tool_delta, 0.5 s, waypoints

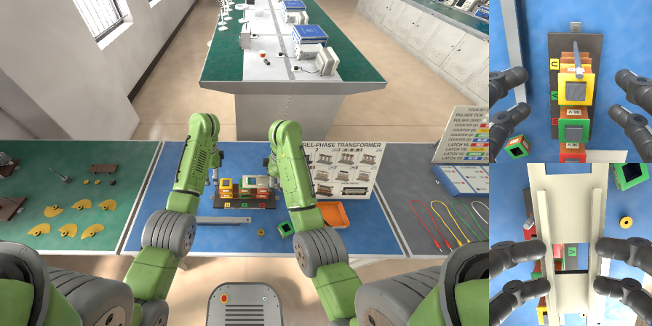R 114 617 390, -1 100 1, 0 1 -100, 37, tips 18 -26 131, 18 27 130, -18 27 130, -18 -26 130. L -125 625 429, -1 100 0, 1 0 100, 75, tips 18 46 146, 18 -45 146, -18 -46 146, -18 45 146. Base. Head 0 52. Camera 1676, 0 79 61, 100 0 0

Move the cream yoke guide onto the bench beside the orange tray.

R637554498499501500485t500514493i500480491m500479490r500519491 L457508544499499500501t500500500i500500500m500500500r500500500 B500500500
